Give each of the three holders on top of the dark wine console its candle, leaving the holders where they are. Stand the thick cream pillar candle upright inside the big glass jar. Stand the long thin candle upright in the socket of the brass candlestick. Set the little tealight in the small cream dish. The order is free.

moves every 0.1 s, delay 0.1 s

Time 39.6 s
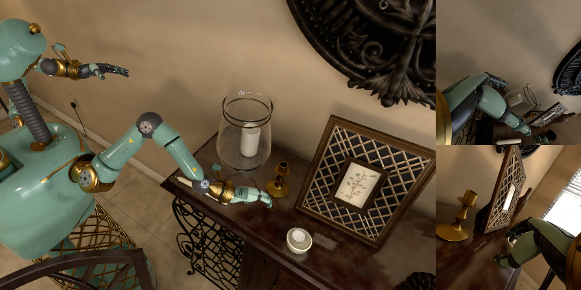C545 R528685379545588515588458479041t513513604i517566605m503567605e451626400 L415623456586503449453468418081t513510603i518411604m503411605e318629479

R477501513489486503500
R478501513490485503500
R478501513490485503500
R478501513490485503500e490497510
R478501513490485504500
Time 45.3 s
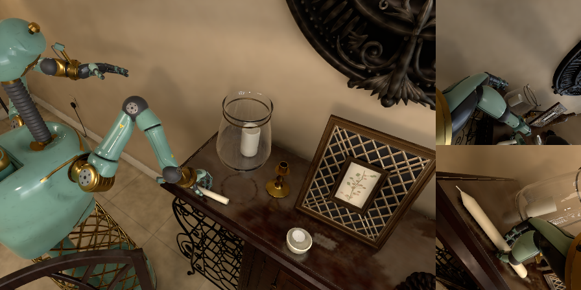C545 R487703402525596487552498586016t513523604i518551606m503553605e440625414 L415623456586503449452468418081t513510603i518411604m503411605e318629479

Rt501508498m500498499
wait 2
R501492498502501501500
R503481497506503501500
R508472497510506501500t501507499i499494498
R511469498512508501500t501505499i499495498
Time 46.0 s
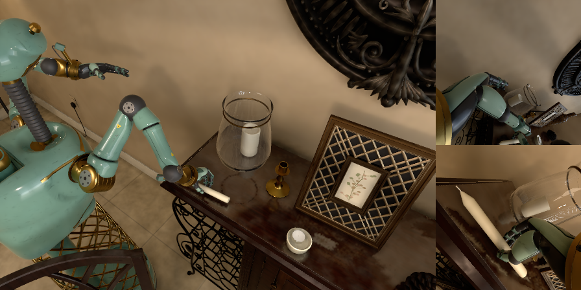C545 R489696401523597494556492583016t513523604i518550606m503552605e438621410 L415623456586503449453468418081t513510603i518411604m503411605e318629479

R514469499514508501500t501506499i499494498
R516470499515509501500t501508498
R518472499516509501500t501509498i499493498
R518473500516509501500
R519474500516509501500
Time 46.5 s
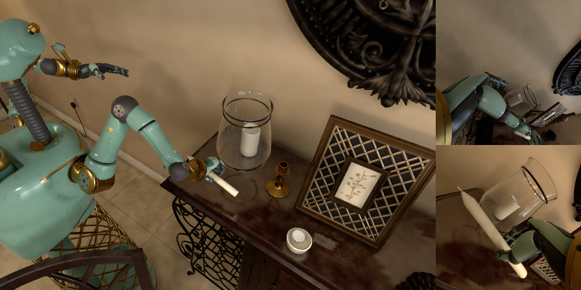C545 R498680402521596518569472567016t513523604i517550606m503552604e437616401 L415623456586503449453468418081t513510603i518411604m503411605e318629479

R519475500516509501500
R520476500516509501500
R520476501516509502500
R521477501516509502500
R521477501516509501500
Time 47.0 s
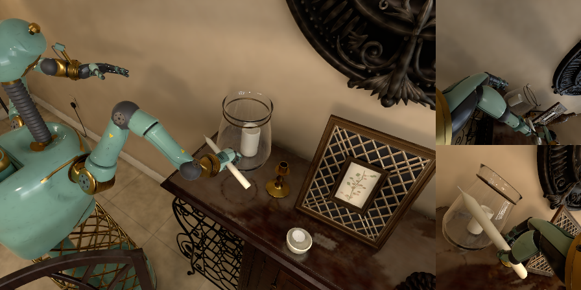C545 R510667403522588542580459544016t513523604i517550606m503552604e441615394 L415623456586503449453468418081t513510603i518411604m503411605e318629479

R522478502516509501500
R522478503516509502500
R522479503516509502500
R523480503517509502500
R524481504517509503500
